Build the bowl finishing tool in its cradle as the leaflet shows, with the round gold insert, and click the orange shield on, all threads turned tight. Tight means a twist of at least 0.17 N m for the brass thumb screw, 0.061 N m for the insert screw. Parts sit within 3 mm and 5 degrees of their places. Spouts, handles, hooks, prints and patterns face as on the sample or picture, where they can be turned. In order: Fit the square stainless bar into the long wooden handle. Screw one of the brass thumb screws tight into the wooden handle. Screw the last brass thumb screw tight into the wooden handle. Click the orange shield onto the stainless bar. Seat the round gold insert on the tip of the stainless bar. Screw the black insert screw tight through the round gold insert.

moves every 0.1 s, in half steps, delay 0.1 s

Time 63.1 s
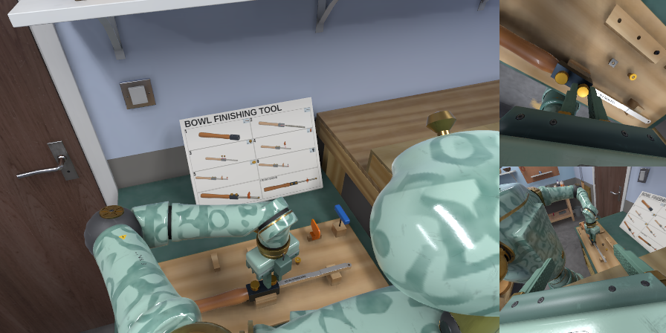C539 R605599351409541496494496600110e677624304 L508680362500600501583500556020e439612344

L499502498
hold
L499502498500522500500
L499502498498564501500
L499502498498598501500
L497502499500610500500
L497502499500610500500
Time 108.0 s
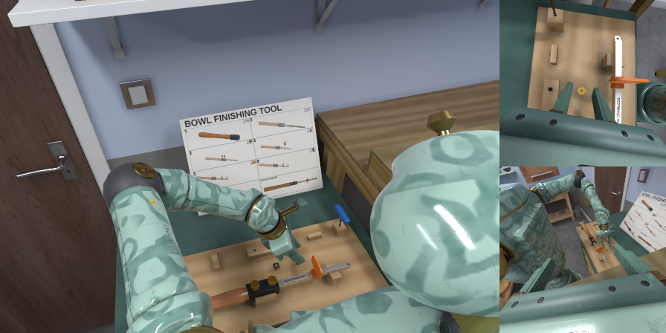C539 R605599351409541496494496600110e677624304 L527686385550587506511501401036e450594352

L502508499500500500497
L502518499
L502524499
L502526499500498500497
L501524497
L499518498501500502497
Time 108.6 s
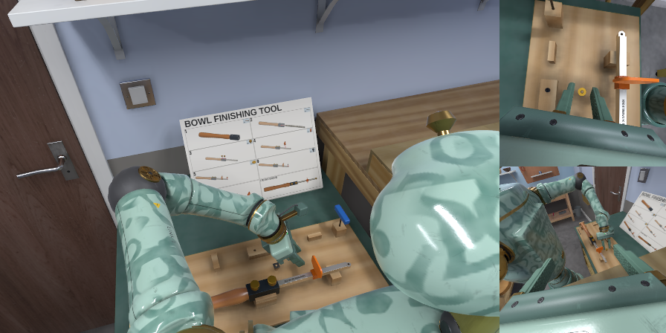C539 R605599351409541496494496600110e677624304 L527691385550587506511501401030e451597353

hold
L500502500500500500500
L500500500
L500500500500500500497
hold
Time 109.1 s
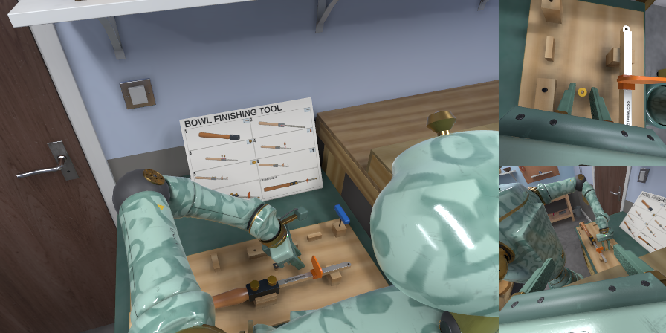C539 R605599351409541496494496600110e677624304 L527693384549587506512501401027e452599353

L500500500500500500497
hold
L499498498500500500497
L499498498
L499498498500500500497
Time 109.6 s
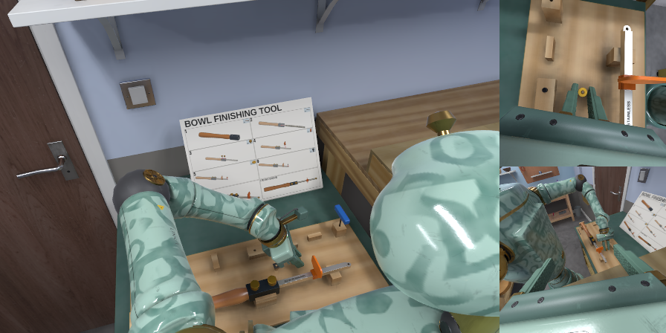C539 R605599351409541496494496600110e677624304 L527693384549587506512501401018e452599353

L500500500
L500500500500500500497
hold
L499500498500500500497
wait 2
L500500500500500500497
hold
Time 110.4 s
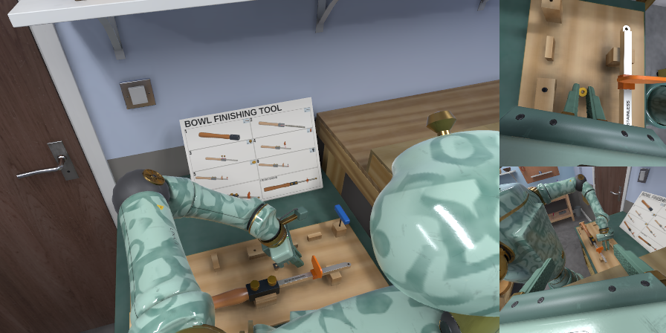C539 R605599351409541496494496600110e677624304 L527693384549587506512501401014e452599353

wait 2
L500486500
L502470499
L506456498
L513448495500498500500
L533438492500496500500
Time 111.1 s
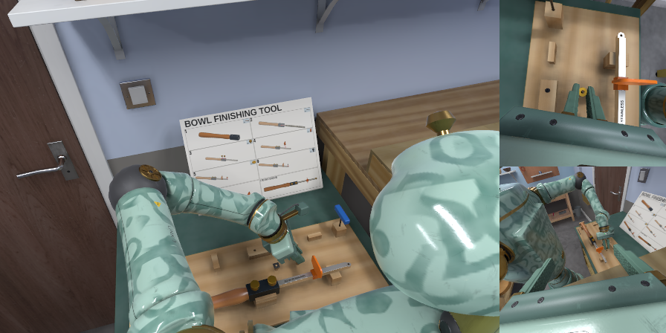C539 R605599351409541496494496600110e677624304 L528687384549587507512501401014e451593353

L557432486500494500500
L579434482500492500500
L591442480500488500500e574442512
L601460479500488500500e589454513
L600482477500488500500e588480513
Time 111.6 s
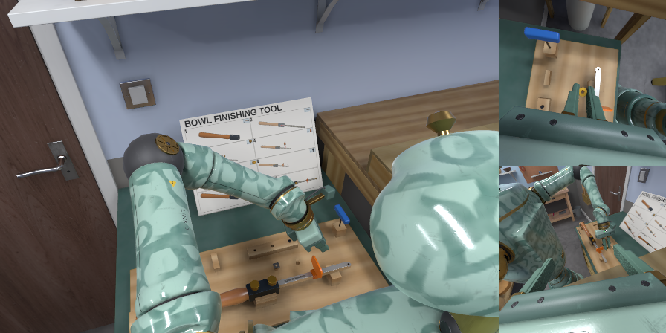C539 R605599351409541496494496600110e677624304 L543672381549587510518501402014e463580355

L582508481500490500500e575506513
L555530487499492498500
L528544494e529536511
L509550497e510548511
L500546500e499548509
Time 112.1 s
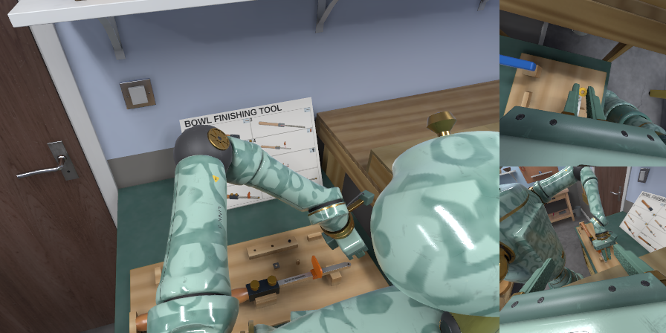C539 R605599351409541496494496600110e677624304 L561676377548587513525501403014e480582358

L498534501e502534506
L500520500e499518503
hold
hold
L497498499
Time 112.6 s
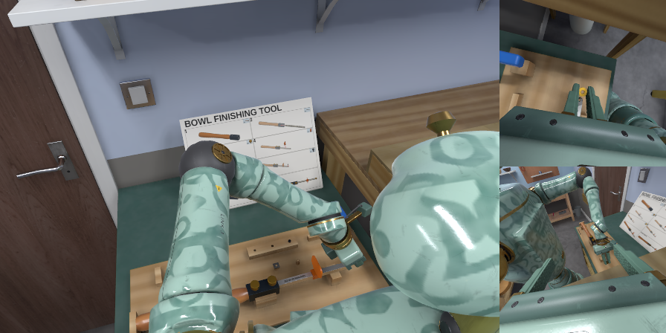C539 R605599351409541496494496600110e677624304 L562683377548587513525501403014e480590359

hold
hold
hold
L493502498
L486504497502498499500
L481508494
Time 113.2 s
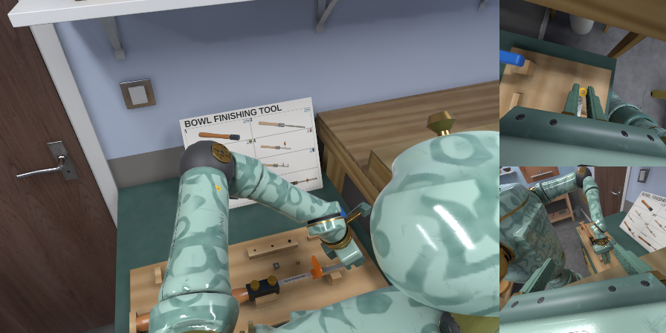C539 R605599351409541496494496600110e677624304 L561683377548587513525501403014e479590359

L483508495
L488508496
L493506498
L497506499
L499506498
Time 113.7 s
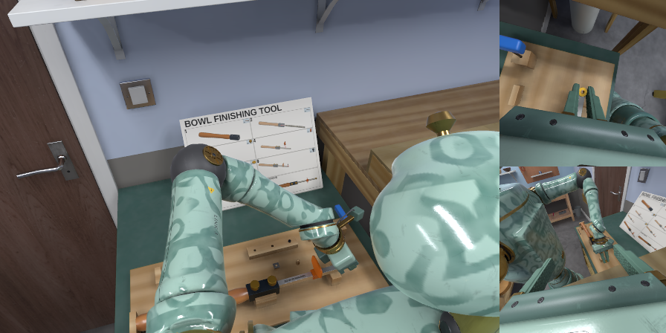C539 R605599351409541496494496600110e677624304 L558685376548586514526501404014e476591359

hold
hold
hold
L500498500501500502512
hold
hold
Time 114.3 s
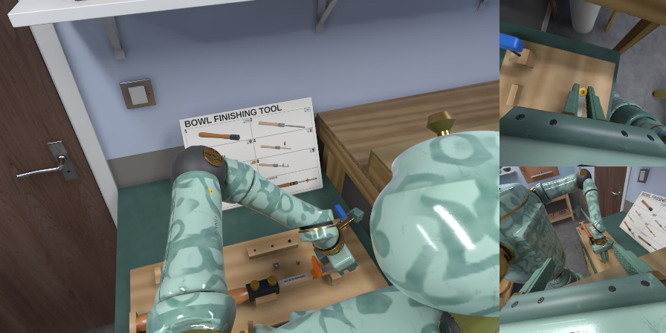C539 R605599351409541496494496600110e677624304 L558686376548587514526502404026e476591359

L497500499
hold
hold
hold
L500486500e491498499
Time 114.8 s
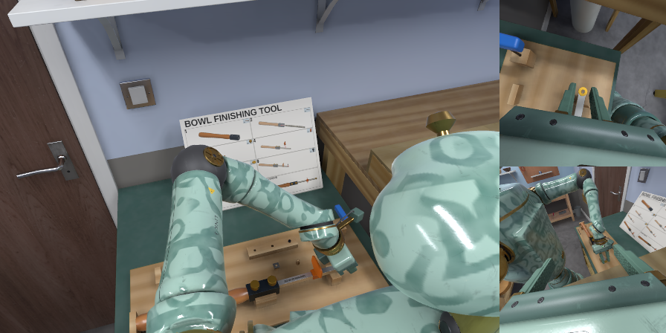C539 R605599351409541496494496600110e677624304 L557686376548587514526502404026e476592359

L496472501499496503500e484492497
L476464517493478515500
L450466533486458531500
L424476549477438538500
L408490558473424537500
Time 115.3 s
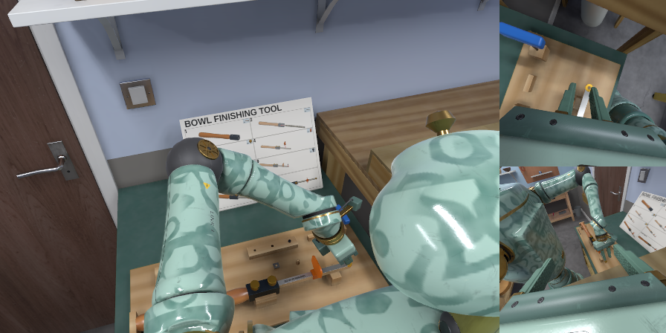C539 R605599351409541496494496600110e677624304 L552680380536592517541501409026e476586358

L401500563473418531500
L403506562475420524500
L410510558478426516500
L422516549481436511500e482538504
L449520531487458507500
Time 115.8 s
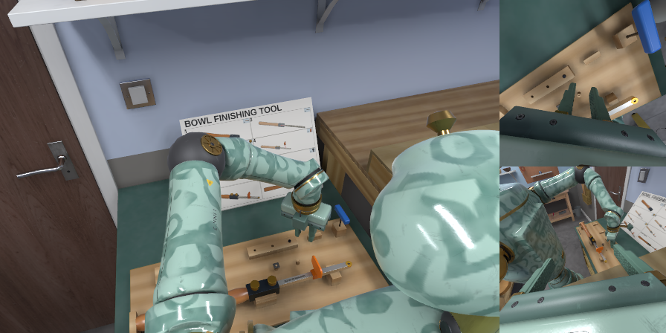C539 R605599351409541496494496600110e677624304 L527680397502600505592500460026e475587358

L475524513495480504500
L493514505501494502500
L498504501
L499500498500500500500
hold
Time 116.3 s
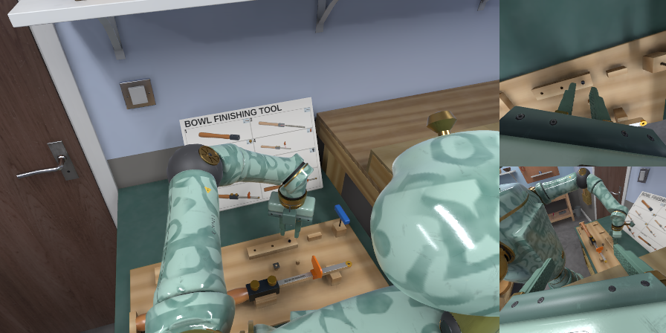C539 R605599351409541496494496600110e677624304 L522684400499600501597501474026e475591359

hold
hold
hold
L500508500500500500497
L501516502500500500494
L501526502
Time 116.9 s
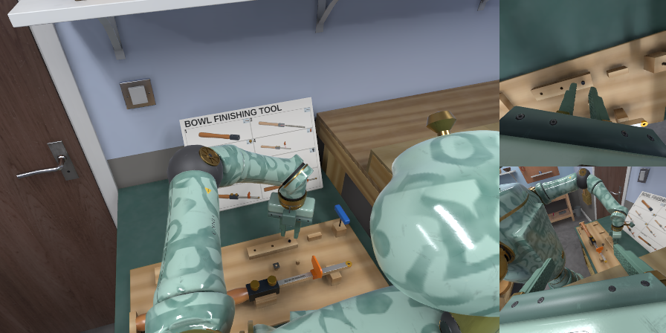C539 R605599351409541496494496600110e677624304 L522685400499600501597501474020e475591359

L501530502
L502528499e501528502
L500520500
L499510498
hold
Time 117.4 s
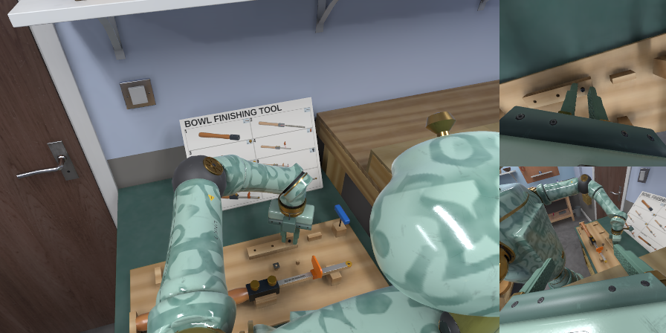C539 R605599351409541496494496600110e677624304 L522692400499600501597501474020e476597359

hold
L500498500500500500493
hold
L500500500500500500495
hold
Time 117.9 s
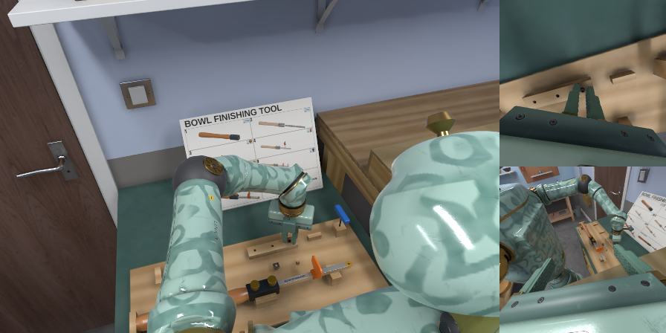C539 R605599351409541496494496600110e677624304 L522692400499600501597501474008e476598359

L499500498500500500497
hold
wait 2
L500486500
L500470500
L505454496500494500500
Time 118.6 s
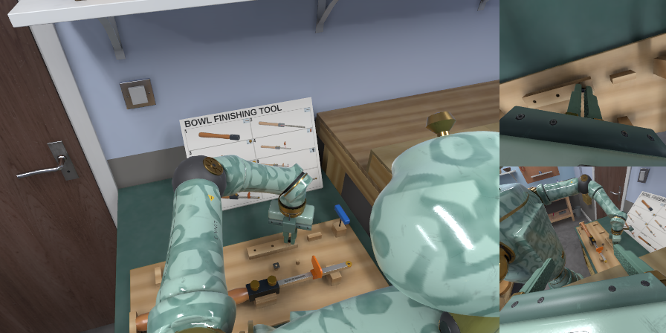C539 R605599351409541496494496600110e677624304 L522690400499600501597501474007e475596359

L515448488500482500500
L539444473500452500500
L561446457500424500500
L574454446500406500500
L580462444500400500500
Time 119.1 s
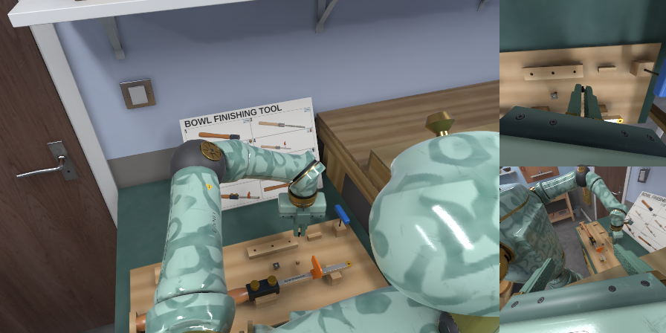C539 R605599351409541496494496600110e677624304 L529678395500600501600500505007e477587359

L580476444498398501500
L578486446500398500500
L576498445500402500500
L571506449499410498500
L547516466499438498500
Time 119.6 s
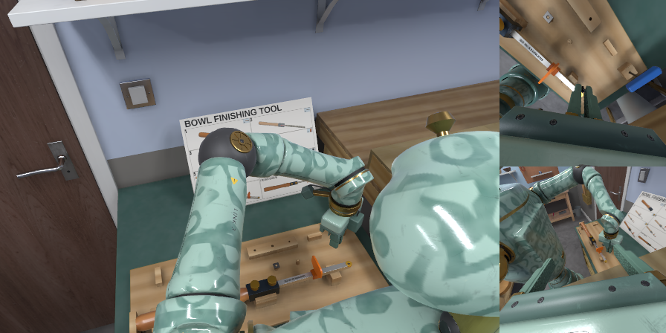C539 R605599351409541496494496600110e677624304 L550673381499600502558499581007e490583358

L524522483500468500500
L506516494500488500500
hold
hold
hold
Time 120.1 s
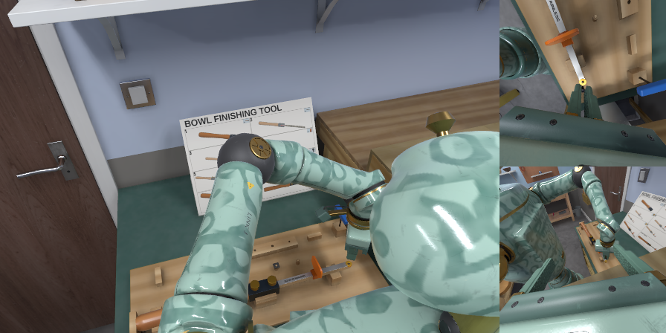C539 R605599351409541496494496600110e677624304 L556676376499600502531499595007e496585358

hold
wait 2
L500508500
L498516501499500498500
L498520501
L498518501
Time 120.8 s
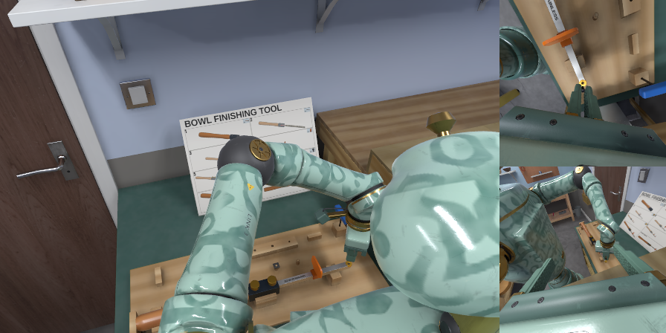C539 R605599351409541496494496600110e677624304 L556678376500600501531499595007e496587358

L500514500
L499512498
L499510498
L499510498
L500510500
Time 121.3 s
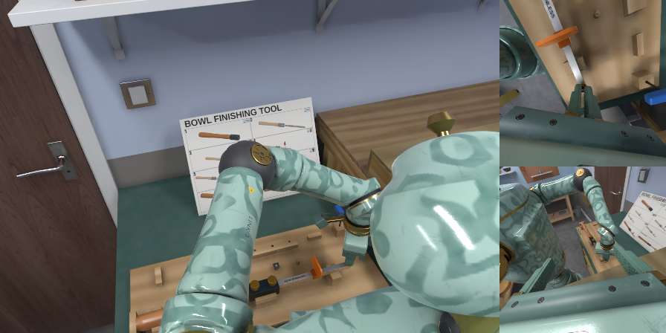C539 R605599351409541496494496600110e677624304 L556682376500600501531499595007e496589358

L500510500
hold
hold
L500502500500546500500
L500502500500592500500
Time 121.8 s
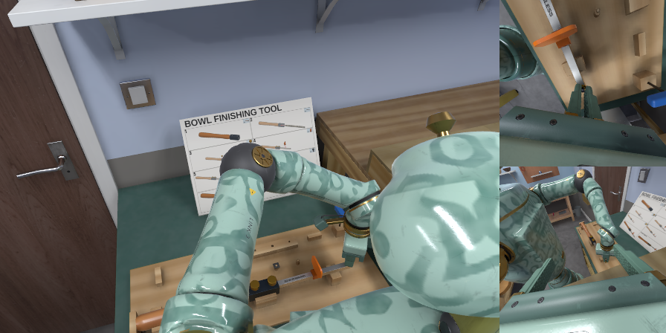C539 R605599351409541496494496600110e677624304 L556683376500600501534499594007e497591358

L500502500500614500500
L500502500500616500500
L500502500500618500500
L500502500500618500500
L501502497500618500500
